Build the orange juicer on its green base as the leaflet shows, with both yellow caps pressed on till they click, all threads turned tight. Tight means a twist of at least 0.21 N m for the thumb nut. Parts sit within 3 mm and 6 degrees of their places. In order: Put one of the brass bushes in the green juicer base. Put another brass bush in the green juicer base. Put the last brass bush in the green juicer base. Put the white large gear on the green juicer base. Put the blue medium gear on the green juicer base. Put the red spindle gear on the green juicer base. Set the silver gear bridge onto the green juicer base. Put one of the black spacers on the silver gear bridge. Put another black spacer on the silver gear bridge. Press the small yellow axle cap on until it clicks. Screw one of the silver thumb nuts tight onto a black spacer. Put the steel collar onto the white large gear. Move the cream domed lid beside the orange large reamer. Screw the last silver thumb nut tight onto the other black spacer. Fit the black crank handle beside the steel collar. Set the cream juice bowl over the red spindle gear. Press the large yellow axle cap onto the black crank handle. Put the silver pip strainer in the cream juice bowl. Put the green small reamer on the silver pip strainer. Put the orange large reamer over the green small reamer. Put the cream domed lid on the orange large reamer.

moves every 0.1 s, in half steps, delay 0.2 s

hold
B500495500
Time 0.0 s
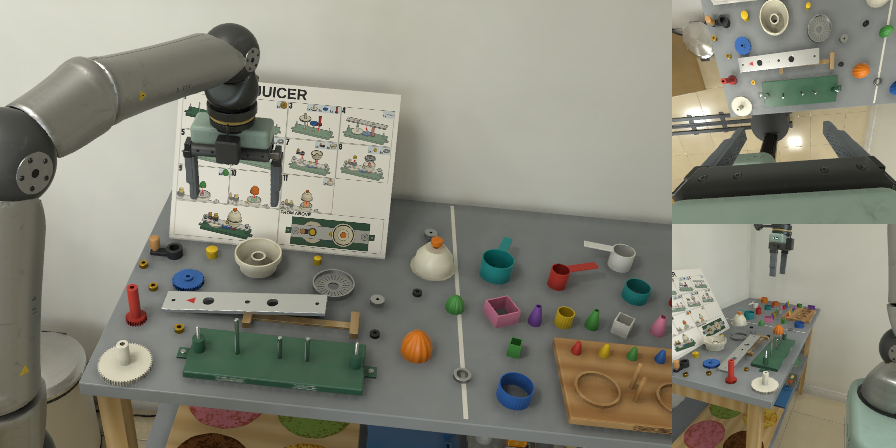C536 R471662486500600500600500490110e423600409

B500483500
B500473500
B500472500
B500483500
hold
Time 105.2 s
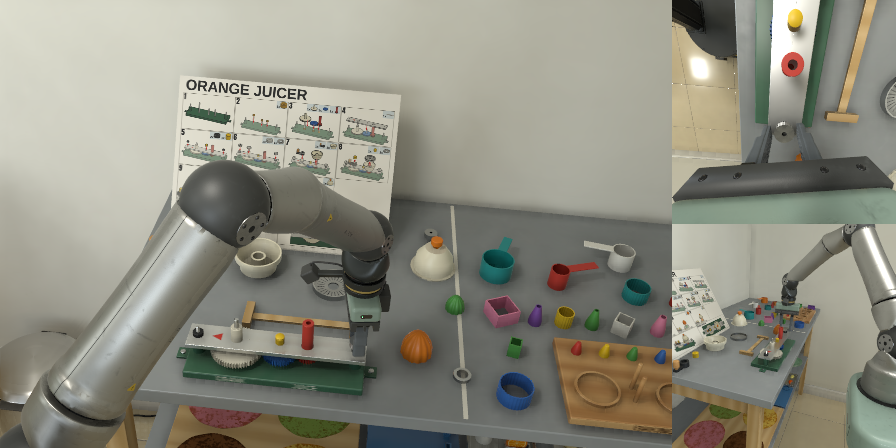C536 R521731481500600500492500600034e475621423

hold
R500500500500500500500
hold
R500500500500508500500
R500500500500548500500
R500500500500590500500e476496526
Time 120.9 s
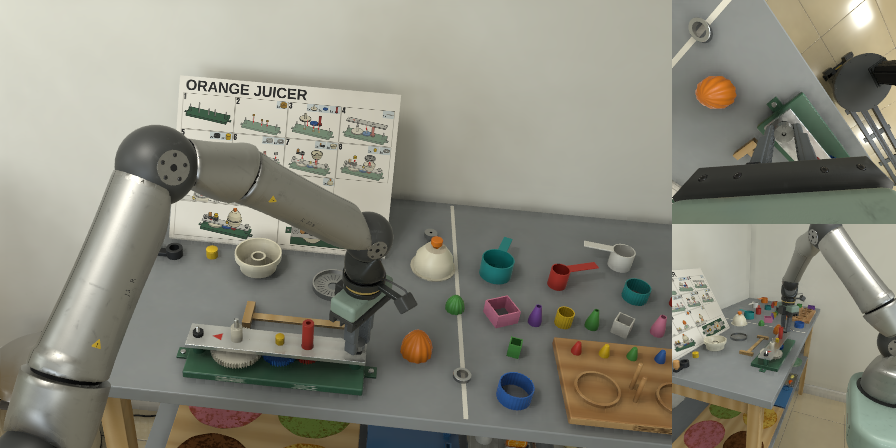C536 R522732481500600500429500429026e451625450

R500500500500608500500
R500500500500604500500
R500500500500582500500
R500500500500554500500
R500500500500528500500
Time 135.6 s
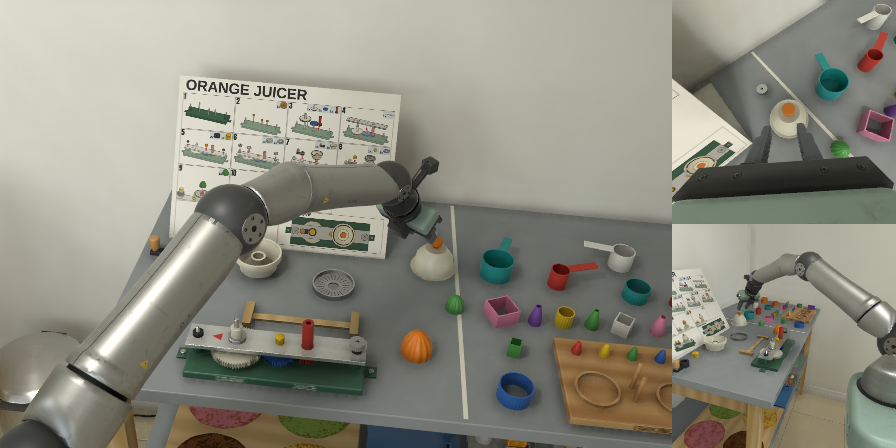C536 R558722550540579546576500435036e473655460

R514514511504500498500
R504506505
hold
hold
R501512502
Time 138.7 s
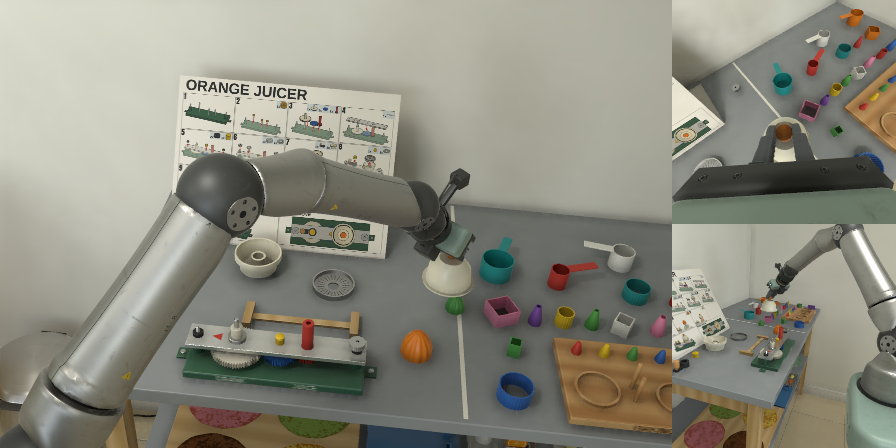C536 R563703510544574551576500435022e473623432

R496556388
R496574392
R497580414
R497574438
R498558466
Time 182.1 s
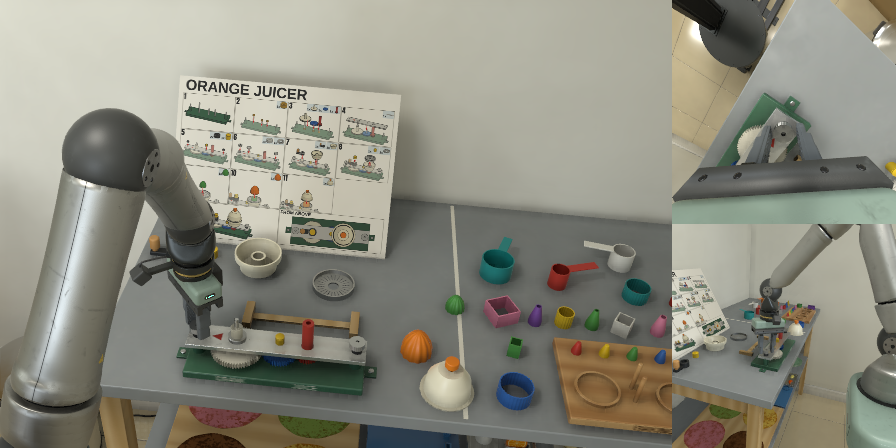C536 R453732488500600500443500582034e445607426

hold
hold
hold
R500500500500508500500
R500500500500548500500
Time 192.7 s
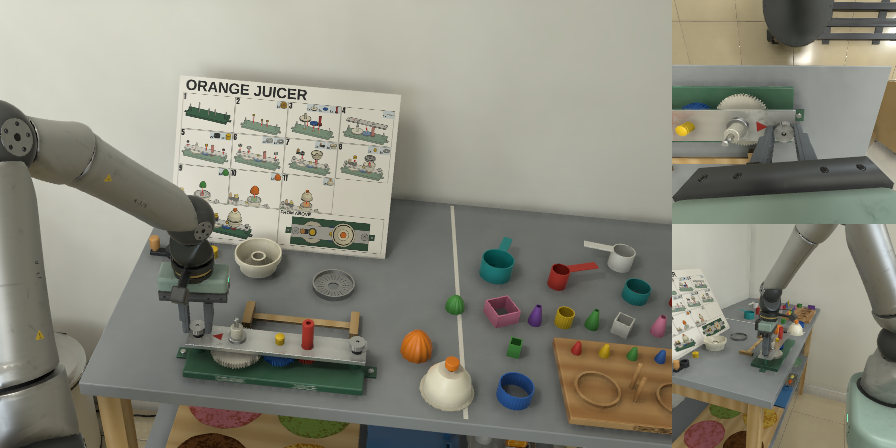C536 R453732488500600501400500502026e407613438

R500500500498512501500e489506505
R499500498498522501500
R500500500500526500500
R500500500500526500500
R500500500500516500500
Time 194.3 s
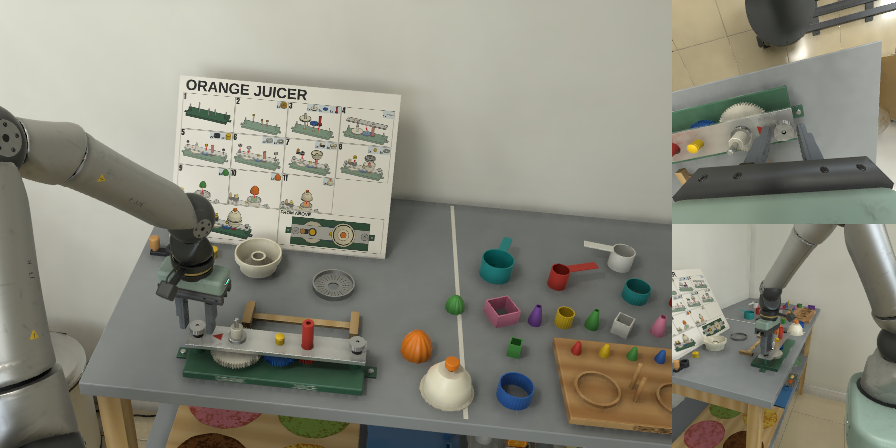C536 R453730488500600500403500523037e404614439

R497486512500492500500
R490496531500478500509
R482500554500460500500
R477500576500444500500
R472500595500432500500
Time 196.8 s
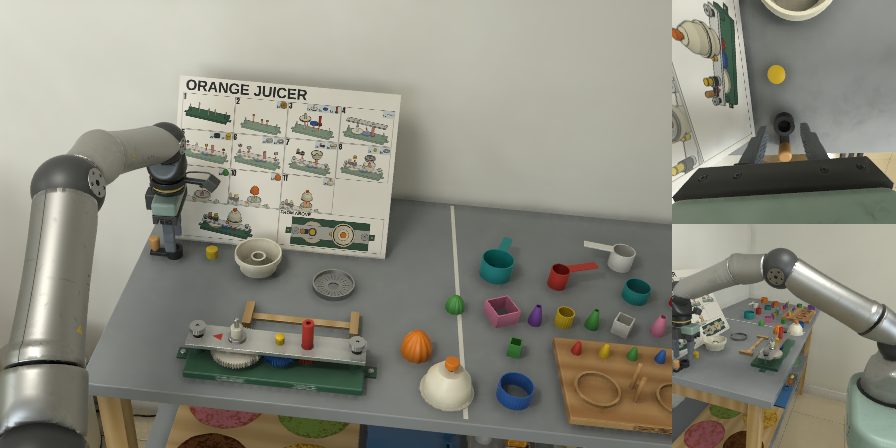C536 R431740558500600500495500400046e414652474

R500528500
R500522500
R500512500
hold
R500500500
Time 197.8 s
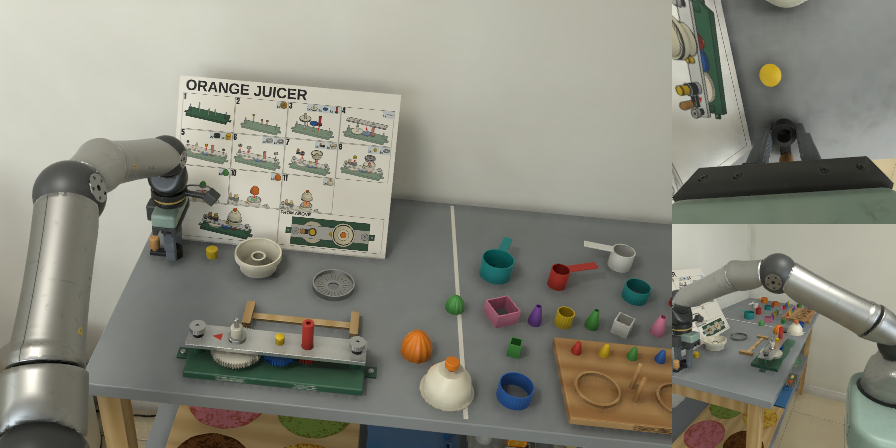C536 R431746558500600500490500400033e413655475

hold
R500488500
R502470499
R506444489
R513424475
R527414448
R541414425
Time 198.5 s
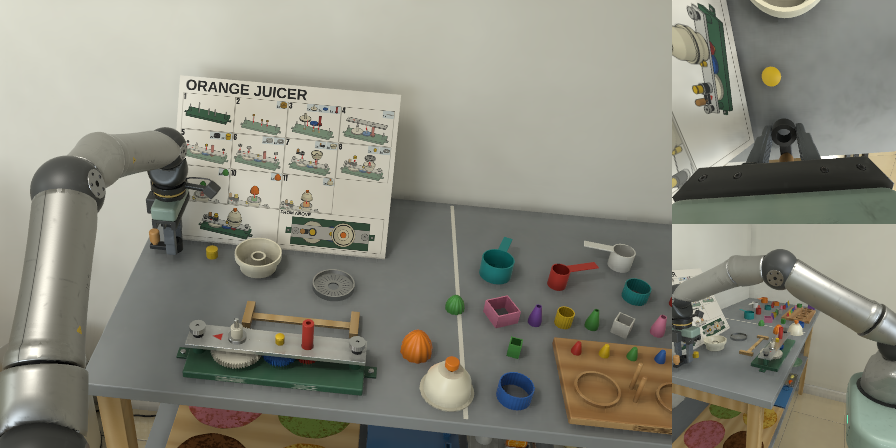C536 R431740557500600500491500400033e413651473

R550422406e501404429
R554438395
R557464392
R559484391
R559496391
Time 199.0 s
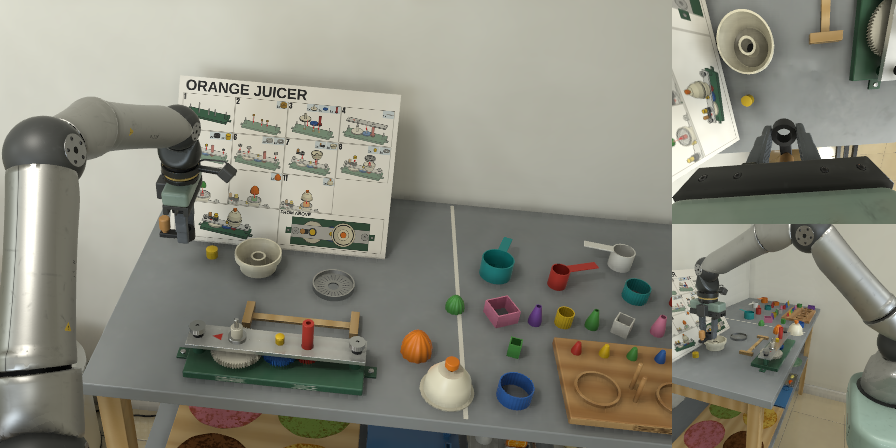C536 R443718536500600501491501400033e415626456

R559500391
R559500391
R558500393
R549500404
R545502419
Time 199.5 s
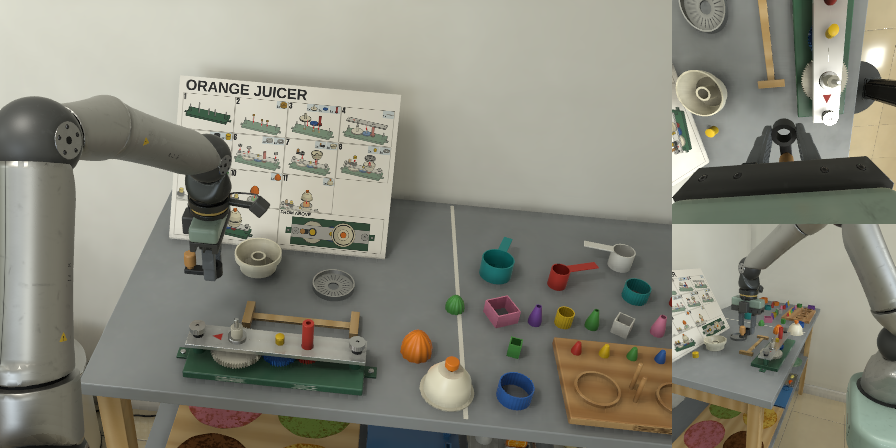C536 R459716506500600501491501400033e421611438

R531510442
R518516466
R509512485
hold
hold
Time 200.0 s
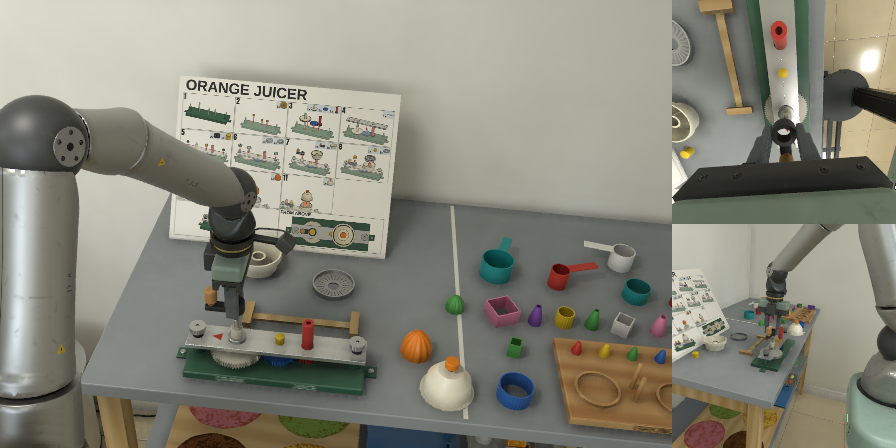C536 R469718487500600500491500400033e426606429

hold
hold
R496514500497502479500
R494528501495502465500
R492530501498500475500
R498526501
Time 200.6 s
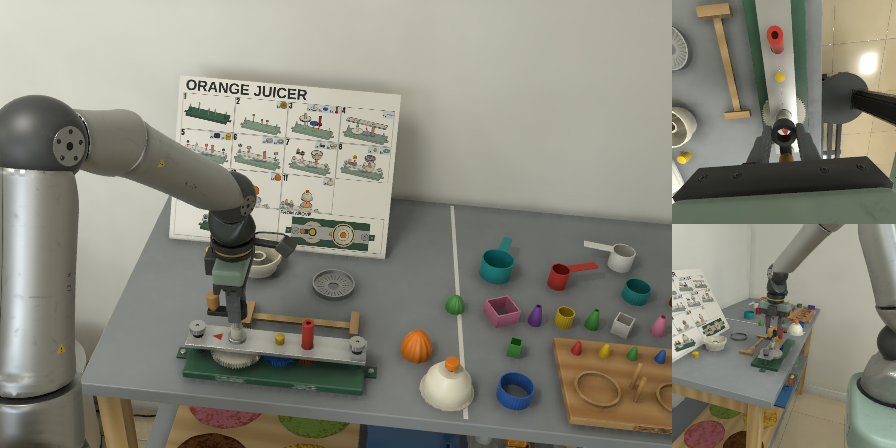C536 R470720486506600499490500401033e424606429

R502518499501500497500
R500510500
R502504499
R506504499
R504504500499500503500
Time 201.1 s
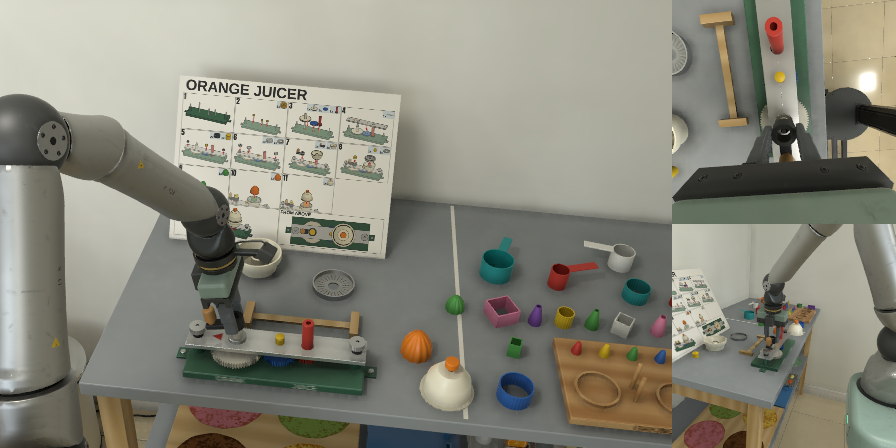C536 R469726486518598499490500401033e419608433

R504504500500500504500
R504504498500500511500
R502504499502500514500
R502504499503500516500
R500506500502500514500
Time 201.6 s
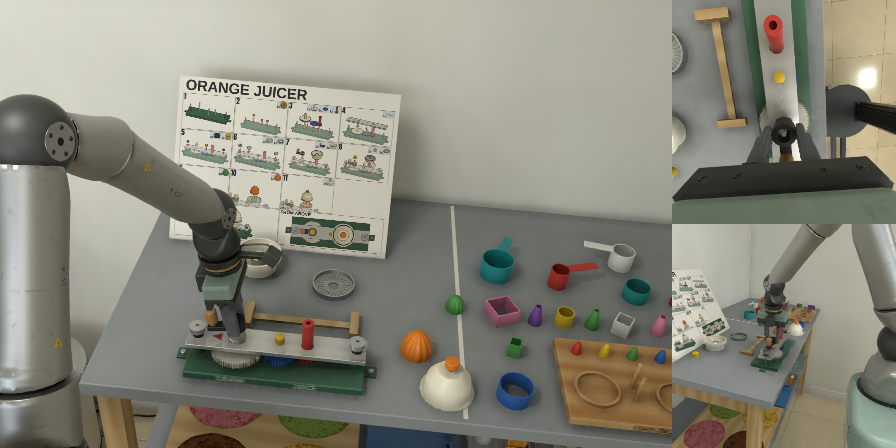C536 R470727486513599499490500401033e422608434

R500508500500500511500
R498510501501500508500
R498514501
R500516500
R500510500
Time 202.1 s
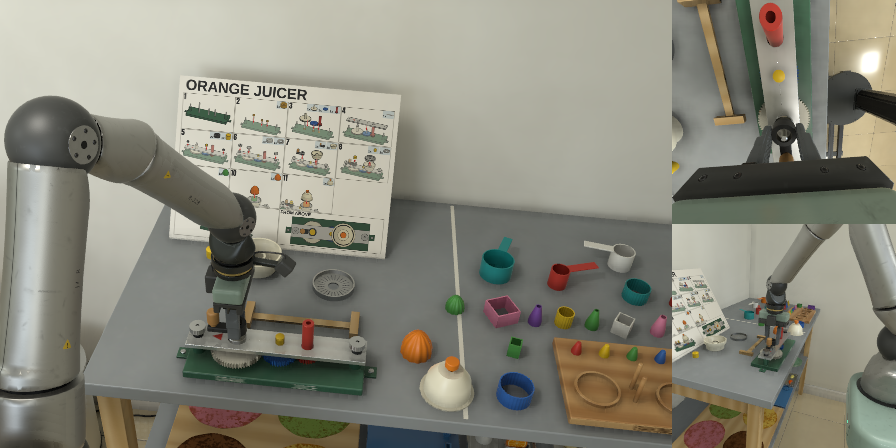C536 R470729486501600500490500401033e427609435

hold
hold
R500500500500500500510
hold
hold
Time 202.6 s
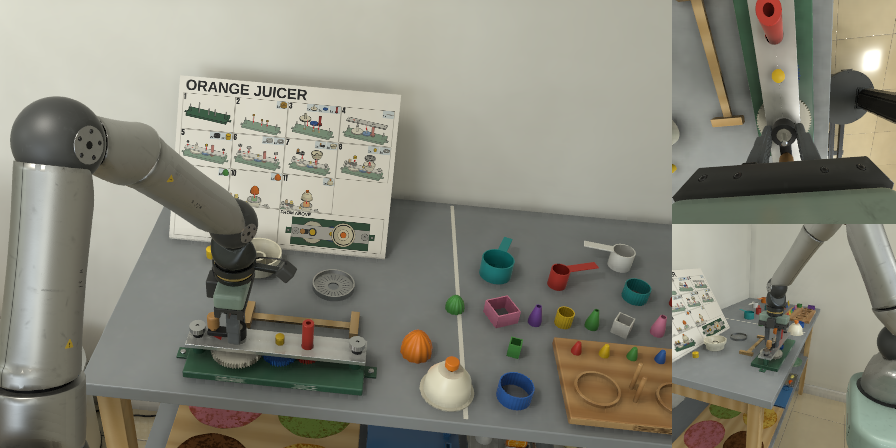C536 R470731486500600500490500401033e428610436

hold
R500494500
R500482500
R500464500
R500444500
R501440506500496500500
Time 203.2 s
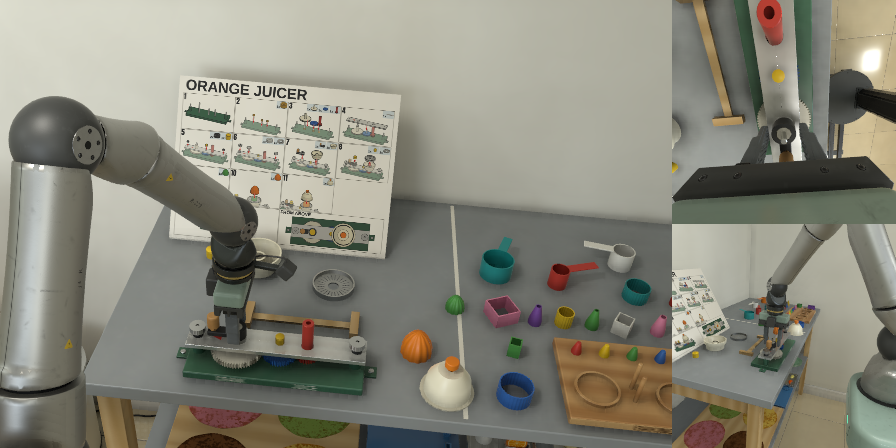C536 R470730486500600501490501401043e428609435

R500452515498492501500
R503472536498484501500
R505490561500474500500
R508500586500464500500
R509500605500454500500
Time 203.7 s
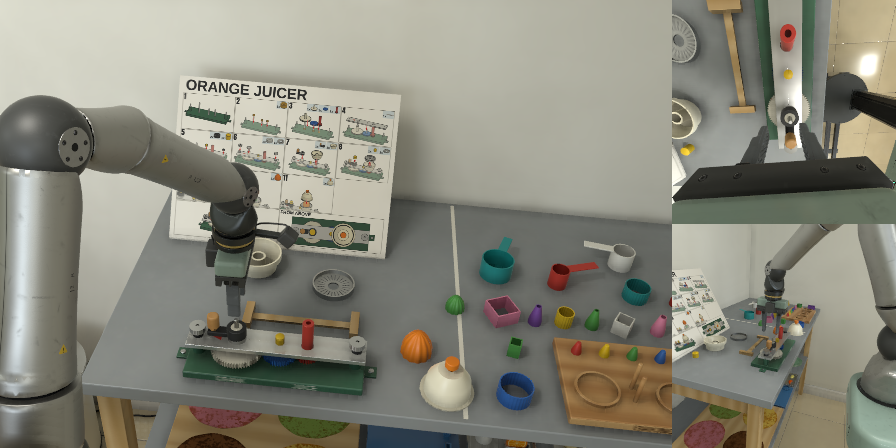C536 R470717490500600500497500400043e427607430

R511502613500450500500
R510502616500450500500
R510514616502450499500
R510532616502450499500
R509550610502452499500
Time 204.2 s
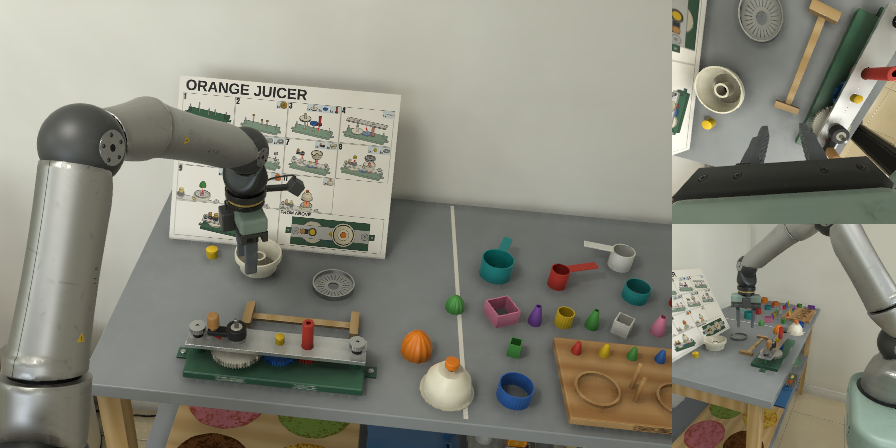C536 R472716519500600499538499408043e431619448

R508566597502458499500
R506564574503468501500
R506548548503478501500
R504526524502488499500
R502510510
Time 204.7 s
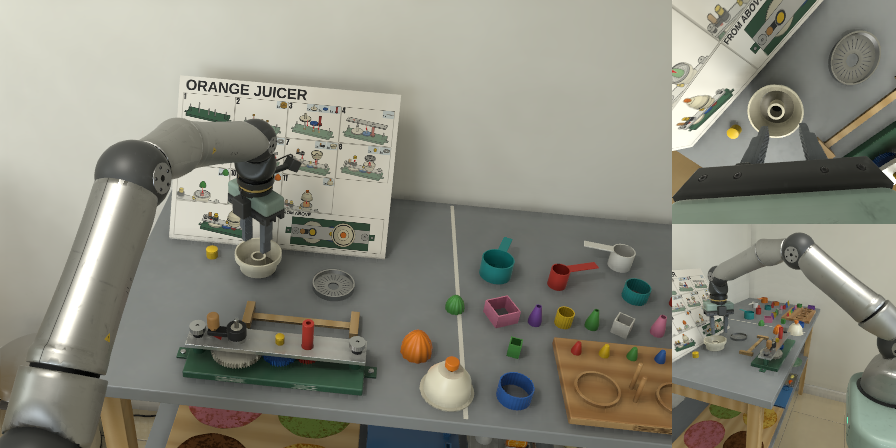C536 R474730546500600500572500431043e440643467

hold
hold
hold
R500514500
R499526498
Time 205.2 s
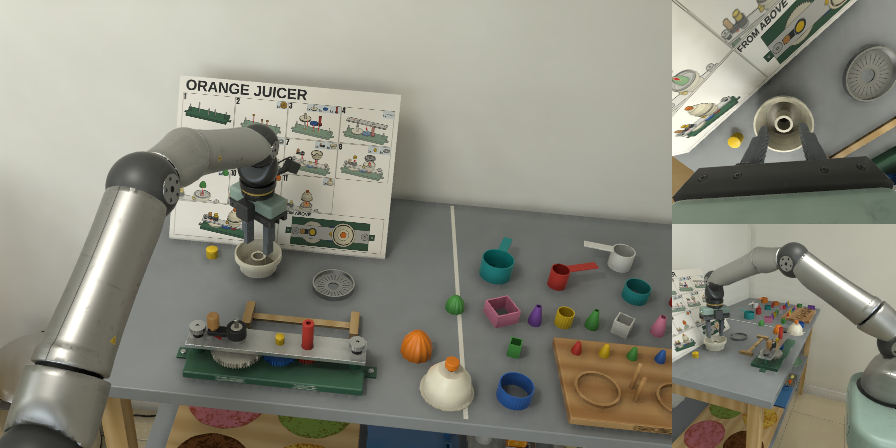C536 R475734549500600500576500435043e441647470

R500534500
R498534501
R500528500
R500520500
hold
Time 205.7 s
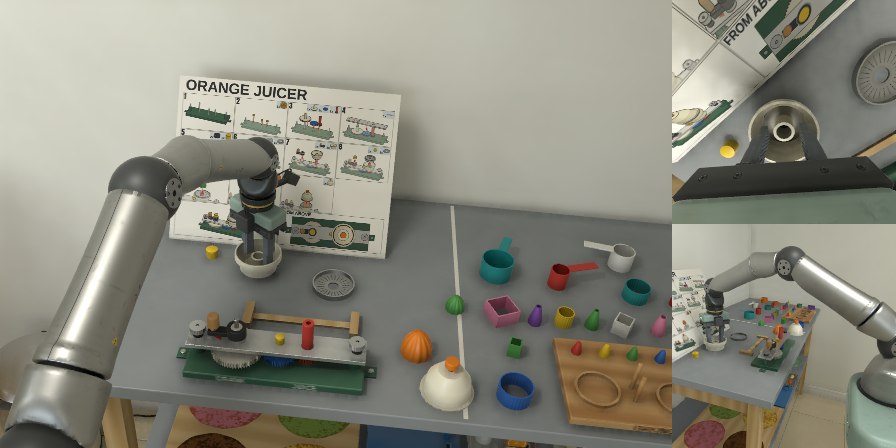C536 R474741549500600500576500435043e441650471

R500504500
R500500500500500500479
hold
hold
hold
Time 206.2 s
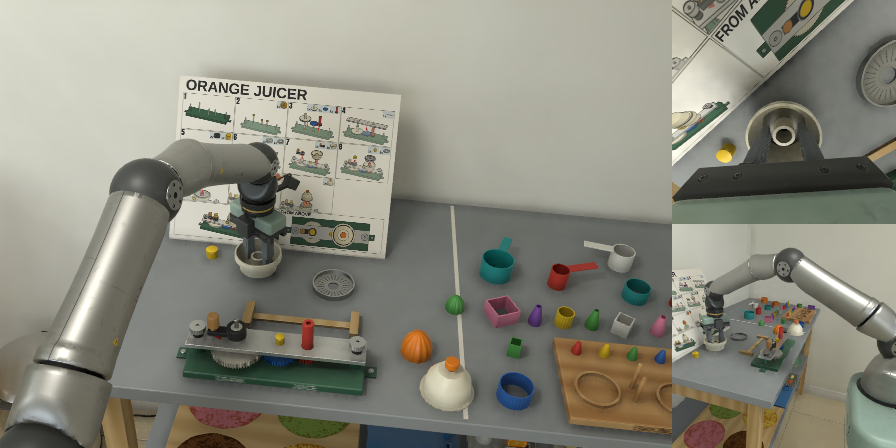C536 R474743549500600500576500435029e441651472

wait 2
R500488500500500500504
R499474498
R502454490
R508436479
R517420460
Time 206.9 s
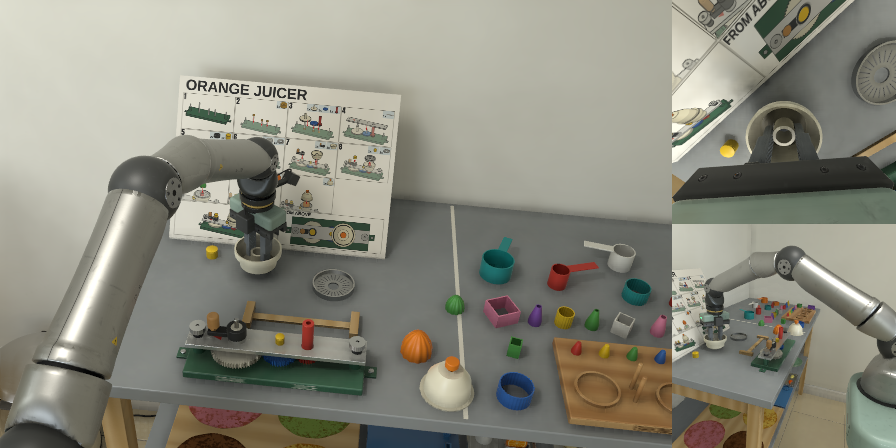C536 R474739549500600500576500435029e441650471

R523418439
R532420418e494420442
R538426402
R539444395
R541464394
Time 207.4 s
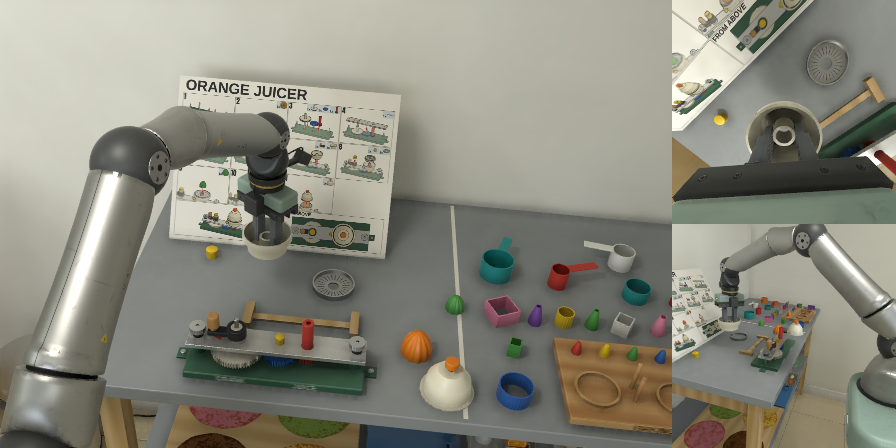C536 R481718533500600501576500435029e440631459

R540482397
R540494397
R541500394
R541500399
R535500410
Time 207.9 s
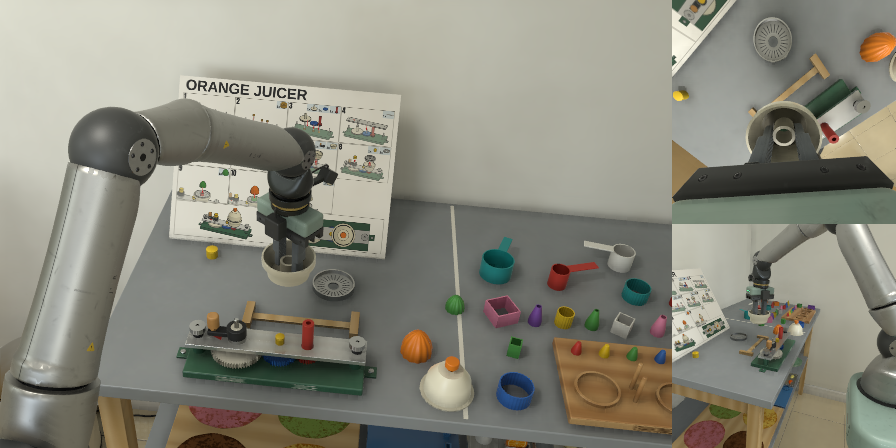C536 R492711504500600501576500435029e442615441

R527504427
R519510450
R513514470
R505510487
hold
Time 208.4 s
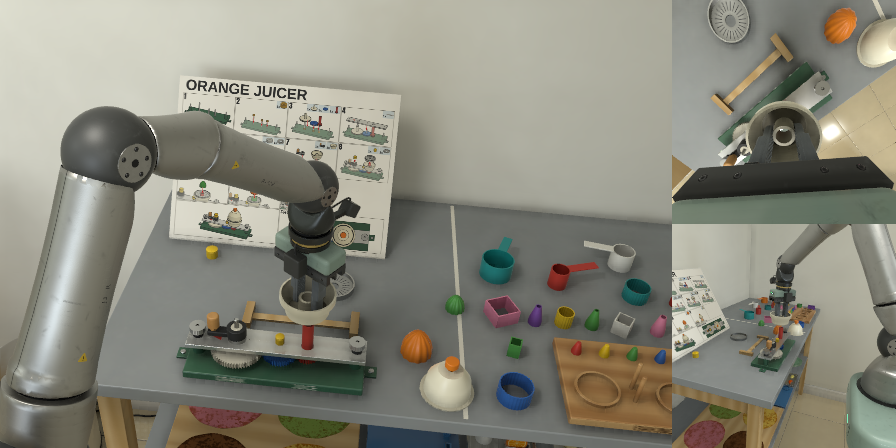C536 R500713484500600500576500435029e443609429

hold
R500500500
R500502500502500499500
R498504496508500492500
R496508495514500487500
R497508497511500491500
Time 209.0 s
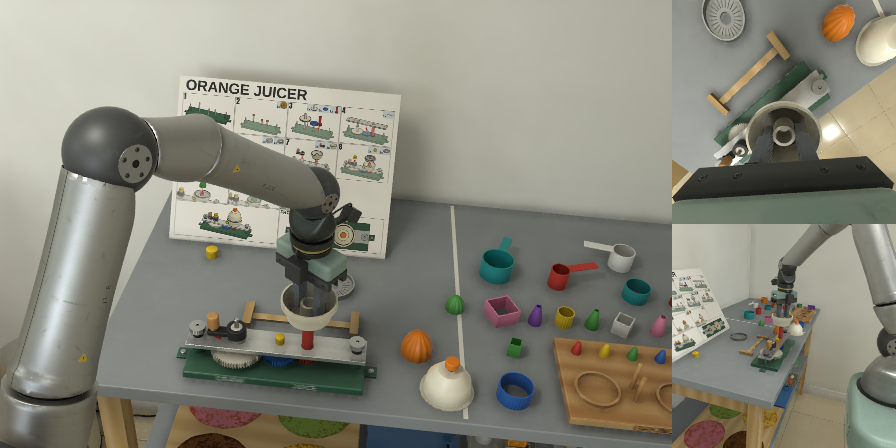C536 R500714483501600502576500435029e444609429

R500510500505500496500
R501510502
R500506500
R502504504
R504504505
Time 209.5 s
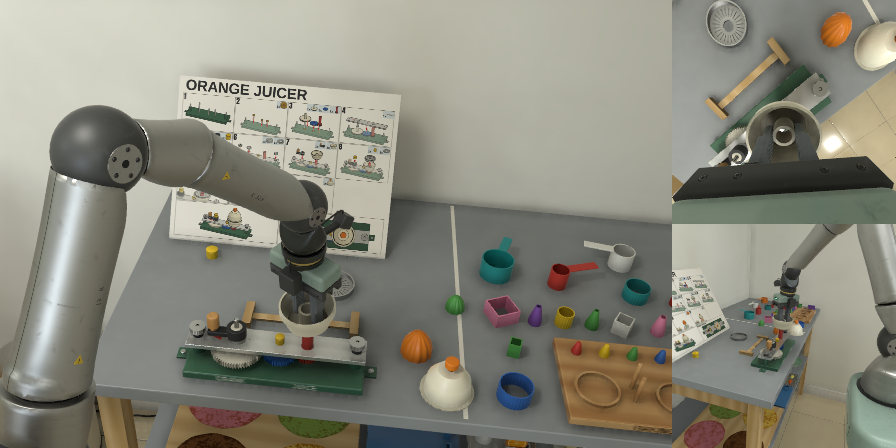C536 R500716482507599508576500435029e442607426

R503504503495500504500
R501504502491500509500
R500508500491500509500
R499514498491500509500
R499524498
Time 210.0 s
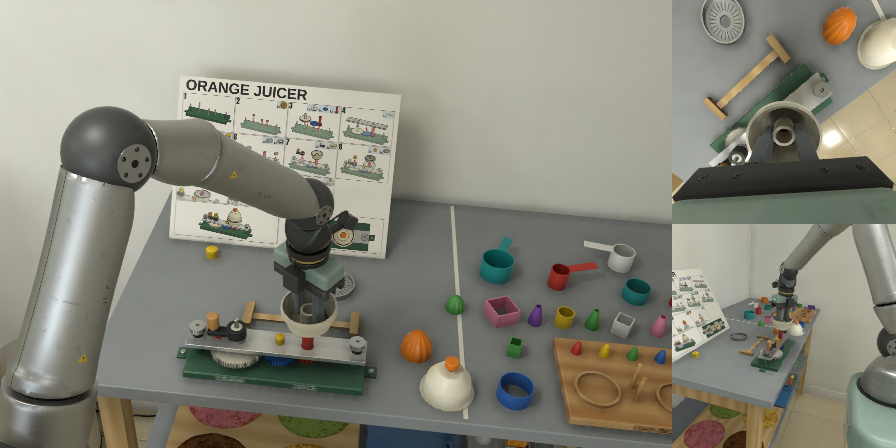C536 R500718483503600503576500435029e444609429

R500536500
R500540500
R500540500
R500532500
R500520500
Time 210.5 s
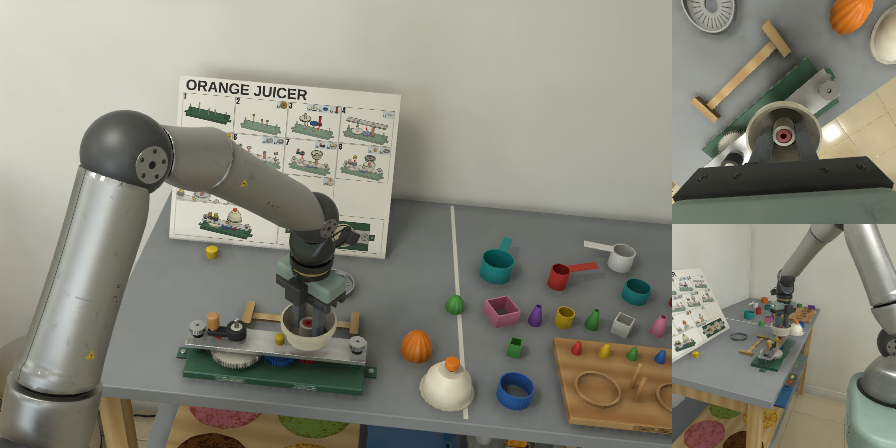C536 R501726483500600500576500435029e447612434

R500508500
R500502500
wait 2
R500500500498500501510
hold
R500500500500500500500
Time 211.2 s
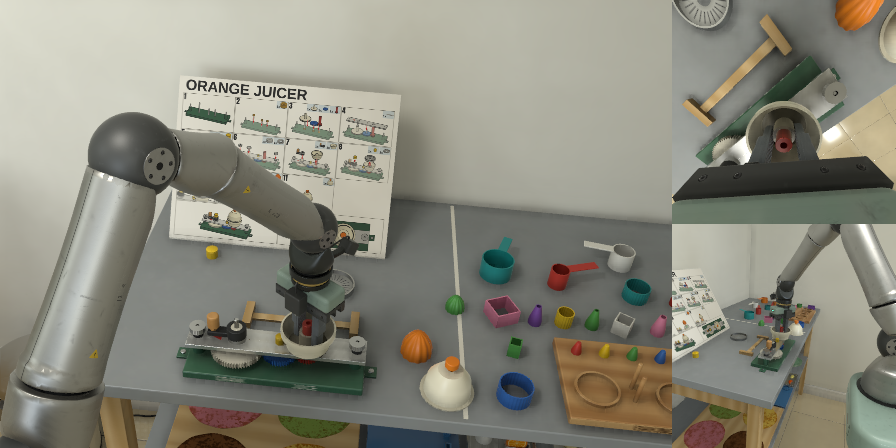C536 R500730483500600500576500435029e448614436

hold
R500494500
R500482500
R500462500
R500440500
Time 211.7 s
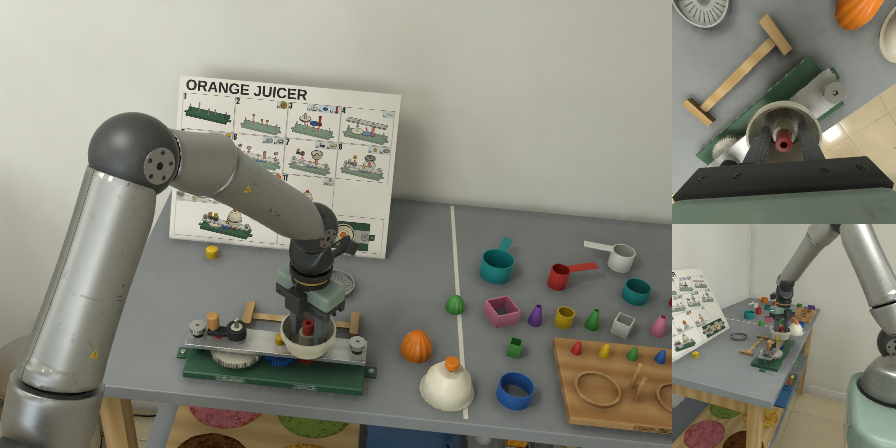C536 R500730483500600500576500435039e448614436

R496432506
R490442513
R479462531500500500497
R466482552
R452496574
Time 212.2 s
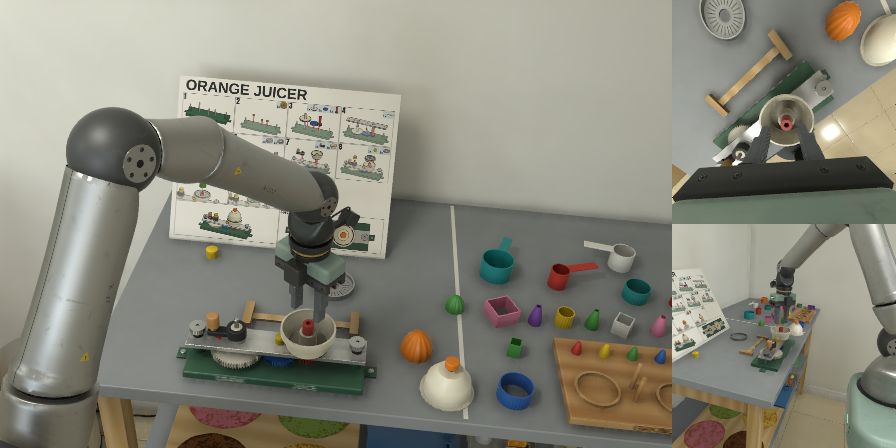C536 R499715484500600500576500435039e444609430

R443500589
R437500596
R435502599
R435502599
R435502599
